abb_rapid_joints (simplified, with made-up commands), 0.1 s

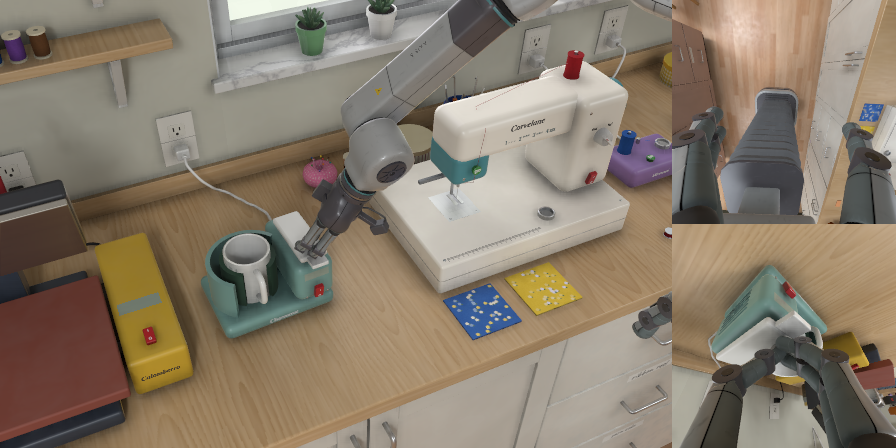R joints -58 122 2 71 -68 18 129, 537 -676 148, 41 -30 -86, 60 80 0, 0, tips 0 -6 144, 12 -1 143, -12 3 146. L joints 103 12 -85 85 -78 98 -16, 409 -65 450, 0 0 -100, 0 -100 0, 126, tips 0 75 145, 12 -74 147, -12 -74 147. Torso joints 436. Camera 837 142 958, -30 -69 -66, -91 41 -2
T_ROB_R: MoveAbsJ [-58.0,122.3,1.6,71.2,-67.8,17.5,129.3], v10, fine, tool0;
T_ROB_R: g_MoveTo 0.0;
T_ROB_R: Set_thumb [0.0,-6.3,144.3];
T_ROB_R: Set_index [11.5,-0.6,142.8];
T_ROB_R: Set_middle [-11.5,3.1,145.9];
T_ROB_L: MoveAbsJ [103.1,12.0,-85.3,84.9,-77.9,98.4,-15.7], v10, fine, tool0;
T_ROB_L: g_MoveTo 126.1;
T_ROB_L: Set_thumb [0.0,75.1,145.4];
T_ROB_L: Set_index [11.5,-74.0,146.6];
T_ROB_L: Set_middle [-11.5,-74.0,146.6];
Set_torso [435.8];

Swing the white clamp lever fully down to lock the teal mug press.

T_ROB_R: MoveAbsJ [-59.3,122.1,2.1,70.7,-67.5,17.3,129.0], v80, fine, tool0;
T_ROB_R: Set_thumb [0.0,-4.8,143.9];
T_ROB_R: Set_index [11.5,3.7,146.2];
T_ROB_R: Set_middle [-11.5,3.0,146.4];
T_ROB_L: MoveAbsJ [103.2,11.8,-85.3,84.5,-77.9,98.5,-15.8], v20, fine, tool0;
